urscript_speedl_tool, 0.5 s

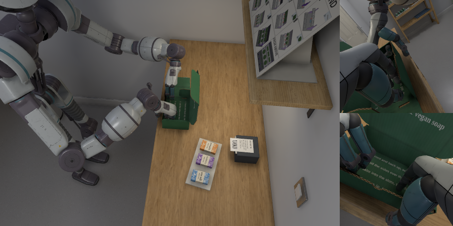R -19 1332 943, -14 97 20, 99 16 -5, 36, tips 21 19 154, 22 96 155, 9 54 93. L 6 1311 1078, -1 97 -24, 8 24 97, 13, tips 21 -41 153, 30 -74 154, 5 -75 154. Base. Camera 2220, 0 81 59, 100 0 0

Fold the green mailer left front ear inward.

speedl(in_tool([0.000, 0.000, 0.000, 0.00, 0.00, 0.00]), a=5) # right
rq_move(163) # right
set_thumb([0.000, 0.000, 0.000]) # right
set_index([-0.002, 0.005, 0.000]) # right
set_middle([0.000, 0.000, 0.000]) # right
speedl(in_tool([-0.023, 0.045, -0.017, 0.07, 0.00, -0.01]), a=5) # left
rq_move(224) # left
set_thumb([0.000, 0.000, 0.000]) # left
set_index([0.001, -0.002, 0.000]) # left
set_middle([0.000, 0.000, 0.000]) # left
set_base([0.000, 0.000, 0.000])
